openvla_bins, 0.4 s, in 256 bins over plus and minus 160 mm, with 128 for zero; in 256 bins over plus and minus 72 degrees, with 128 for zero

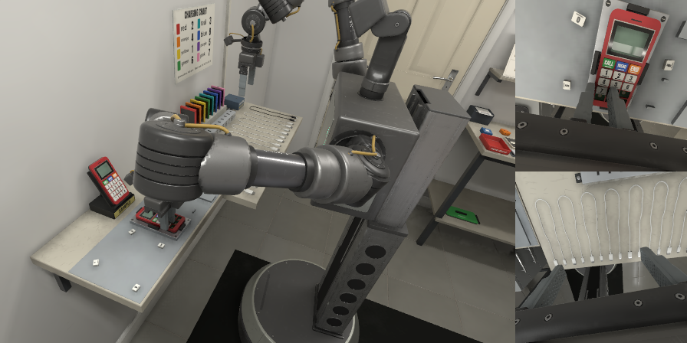R -38 -295 1015, -14 80 59, 23 -55 80, 110. L -243 136 790, -13 80 59, 33 -52 79, 20. Base. Camera 645, 14 -80 -59

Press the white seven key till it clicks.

128 128 128 128 128 128 255 127 127 125 128 128 128 47 128 128 128
